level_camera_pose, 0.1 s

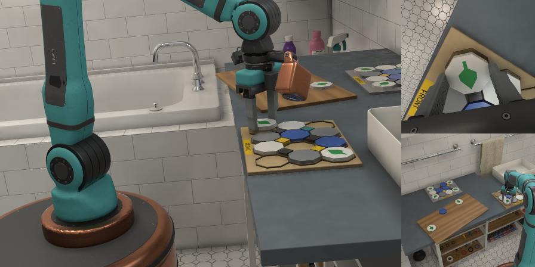R 103 382 1194, 0 100 0, 73 0 69, 57. Camera 415, -3 32 95, 100 9 0
R526596548500600500573500569057

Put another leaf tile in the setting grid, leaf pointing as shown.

R526598548500600500573500569047
